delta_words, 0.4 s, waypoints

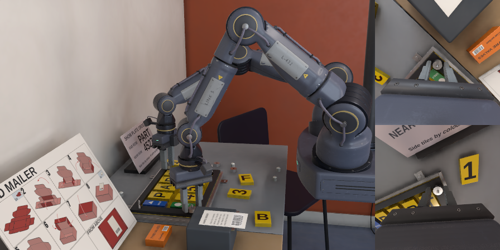R -91 571 1458, 0 100 0, 54 0 84, 32. L -8 570 1121, 0 100 0, -91 0 -41, 32. Base. Camera 1413, -1 28 96, 100 4 0

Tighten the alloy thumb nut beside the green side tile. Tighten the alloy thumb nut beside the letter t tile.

R down 1 near 1 ccw 11 close 32 L right 1 down 1 ccw 11 close 32 B500500500
